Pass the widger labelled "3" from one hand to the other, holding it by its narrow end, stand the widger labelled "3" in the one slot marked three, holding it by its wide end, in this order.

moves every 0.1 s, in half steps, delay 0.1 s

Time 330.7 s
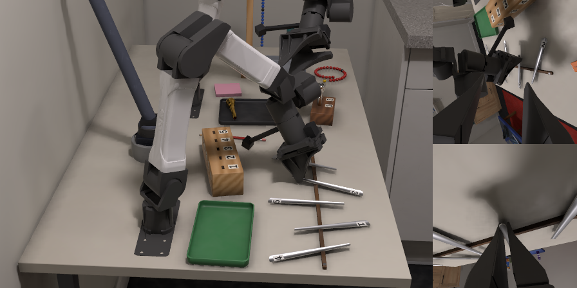C529 R544699573546587480537501593008 L538653621475556421542579544055

R490426496501476487500
R486440498501468482500
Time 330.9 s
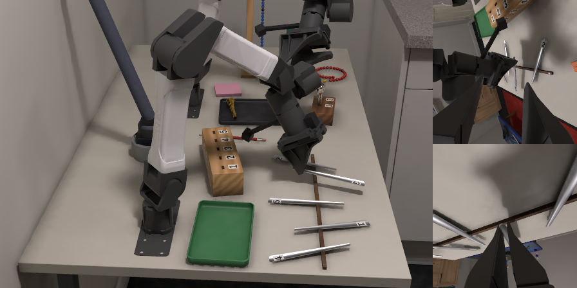C529 R544693573548586482535500594008 L538653621475556421542579544055

R483456498502464480500
R483466500504462479500
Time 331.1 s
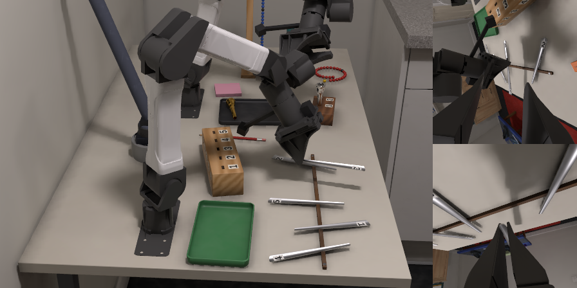C529 R543687573554583487526498597008 L538653621475556421542579544055

R483470500504462479500
R483472500502464477500
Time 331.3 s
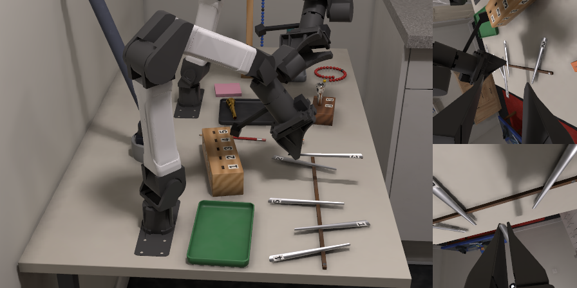C529 R541683572561579495514496599008 L538653621475556421542579544055

R483474500502464477500
R483474500504462479500
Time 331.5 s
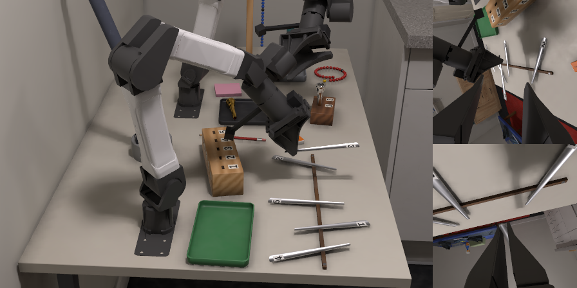C529 R539681572566575503501494600008 L538653621475556421542579544055

R482472502505462477500
R482470502505462477500
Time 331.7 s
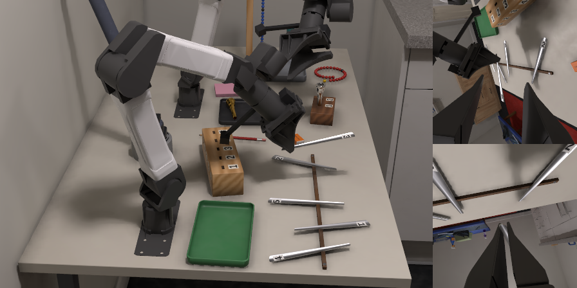C529 R538679572570570512490494599008 L538653621475556421542579544055

R483472500502464477500
R483472500502462477500
